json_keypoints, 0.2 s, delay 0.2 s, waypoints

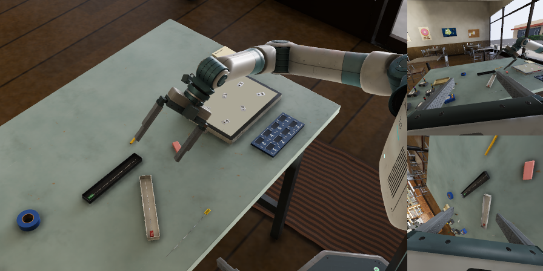R 732 -107 142, 51 48 -72, -78 -9 -61, 128. L 581 377 275, 69 -70 -18, -70 -71 7, 128. Camera 562 893 1248, 3 -69 -72, -99 -9 5
{"right": {"points": [671.5, -163.9, 227.9, 790.3, -99.7, 187.2, 674.4, -113.5, 96.2]}, "left": {"points": [497.9, 461.4, 296.8, 528.6, 324.8, 279.7, 632.7, 429.6, 270.1]}}

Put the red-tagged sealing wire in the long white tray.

{"done": true}
